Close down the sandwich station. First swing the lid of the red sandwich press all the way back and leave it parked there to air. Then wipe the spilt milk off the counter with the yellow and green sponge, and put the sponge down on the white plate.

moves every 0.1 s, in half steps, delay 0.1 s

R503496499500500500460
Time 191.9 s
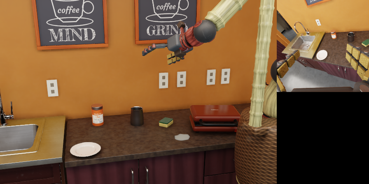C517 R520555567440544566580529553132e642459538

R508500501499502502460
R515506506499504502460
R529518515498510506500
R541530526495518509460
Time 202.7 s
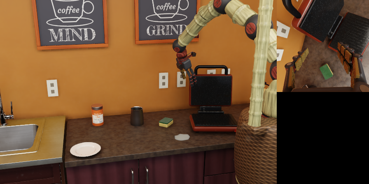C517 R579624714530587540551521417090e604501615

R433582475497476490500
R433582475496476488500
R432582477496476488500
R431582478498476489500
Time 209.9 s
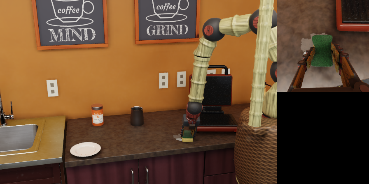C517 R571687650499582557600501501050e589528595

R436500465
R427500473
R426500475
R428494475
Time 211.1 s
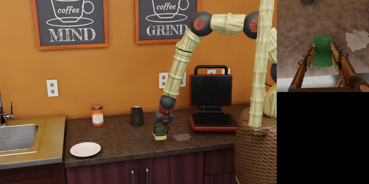C517 R523674637489582556598500521049e570522579

R389498478499480502500
R391496476499480502500
R393496477499480502500
R391498478499478502500
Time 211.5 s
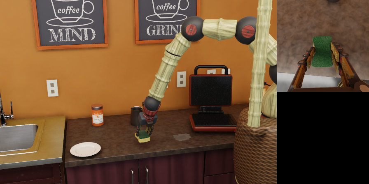C517 R500675632481582553594499534049e562527576

R388498479501478503500
R389498478501480503500
R390496476499480502500
R389496478499480502500
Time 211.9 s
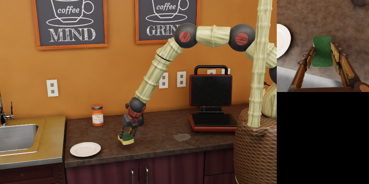C517 R476676628474582550588499547049e554534573

R391496478499480502500
R393498479501480503500
R391496478501478503500
R391496478499478502500
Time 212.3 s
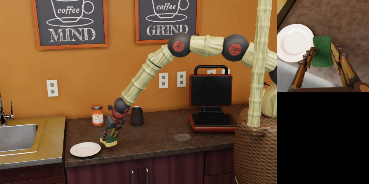C517 R452676623467582546580499559049e548545570

R393496479499480502500
R404496481501482503500
R421496483501484503500
R445494488501488503500
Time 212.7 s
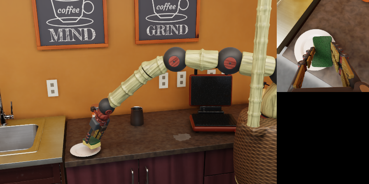C517 R430677619462583541572499569049e544561568

R469494491
R491494496
R503494499499498502500
hold
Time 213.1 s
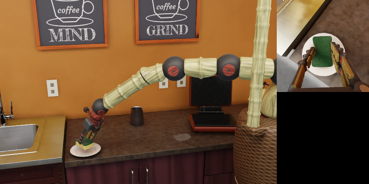C517 R426677618460583540570499571049e543567568

R507494498
hold
R507500498
R504508500
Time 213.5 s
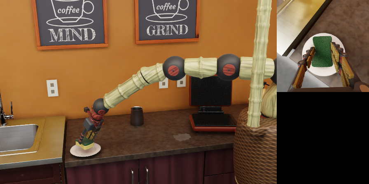C517 R425677618460583539570500572049e543567568

R504520501
R503528503
R504528501
R504520500501500503529
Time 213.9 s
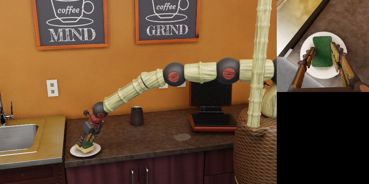C517 R425683619460583539570500572049e544577568

R507506498
R509498499
R510496497500500500500
hold
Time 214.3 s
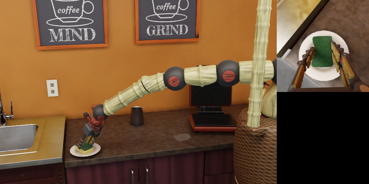C517 R424685619459582540570500572058e544579568

hold
hold
hold
hold
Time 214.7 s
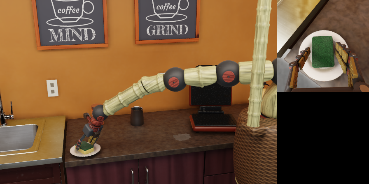C517 R424685619459582539570500572078e544580568

R511492498
hold
hold
hold
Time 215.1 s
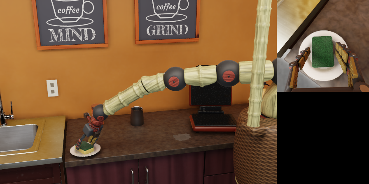C517 R424685619459582539570500572078e544579568

R511484493
R514472490
R518450485
R524434481
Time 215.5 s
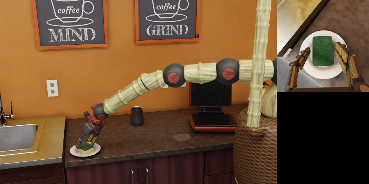C517 R426681618459582539570500572078e543570568

R528412476
R533404474
R529408474
R525424479
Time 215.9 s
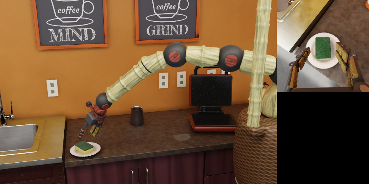C517 R431663613458582540570501572078e545546565

R518448487
R511466493
R510484497
hold
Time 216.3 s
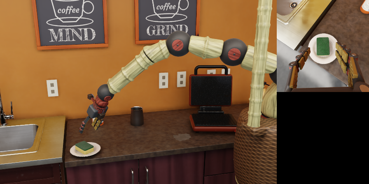C517 R433656612459582540570500572078e547539564

R505494498
hold
hold
hold
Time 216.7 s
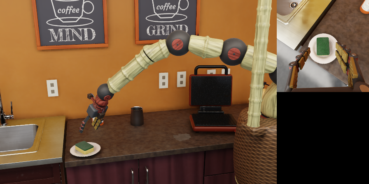C517 R433656611459582540570500572078e547539564

hold
hold
hold
hold
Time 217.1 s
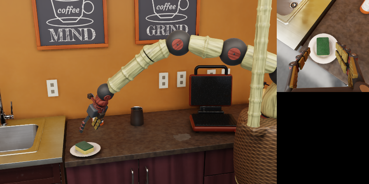C517 R433656611459582540570500572078e547539564

hold
hold
hold
hold
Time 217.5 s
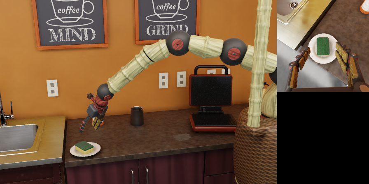C517 R433656611459582540570500572078e547539564

hold
hold
hold
hold
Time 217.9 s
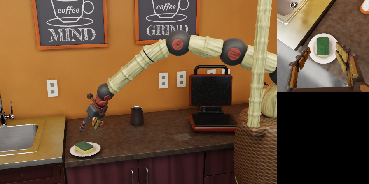C517 R433656611459582540570500572078e547539564

done
